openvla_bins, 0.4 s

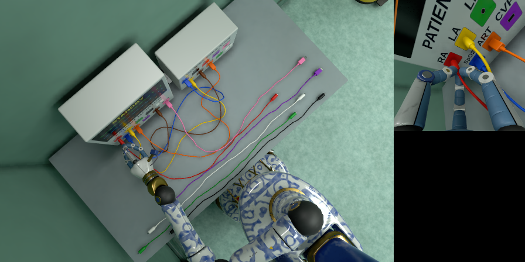R -275 65 1163, -64 -68 36, 21 30 93, 2, tips 0 -13 146, 6 4 146, -5 4 147. Base. Camera 1274, 0 -8 -100

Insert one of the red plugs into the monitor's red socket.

125 122 128 128 128 128 36 128 134 123 120 123 119 135 124 119 128 128 128
